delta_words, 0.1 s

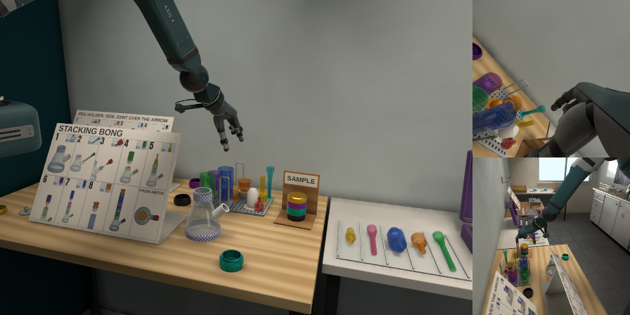R -2 240 1025, 33 94 -7, 44 -8 89, 58, tips 15 -5 125, 15 93 125, 6 43 75. Base. Camera 466, 0 27 96, 100 -2 0

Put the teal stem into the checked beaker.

R right 33 down 17 away 30 tipnear 2 ccw 1 close 15t500511500i500488500m500500500 B500500500
